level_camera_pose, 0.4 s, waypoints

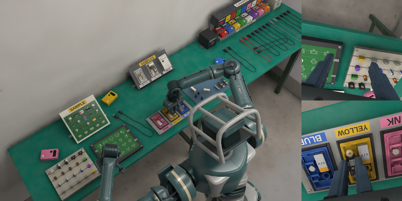R 78 1423 961, 0 100 0, -80 0 -60, 12. L -255 1341 592, -24 97 9, -79 -14 -60, 60. Base. Camera 1474, -3 81 59, 100 3 0
R519856490500600500420500440012 L436835398476597509421486440060 B500500500

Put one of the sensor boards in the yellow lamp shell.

R519857490500600500420500440010
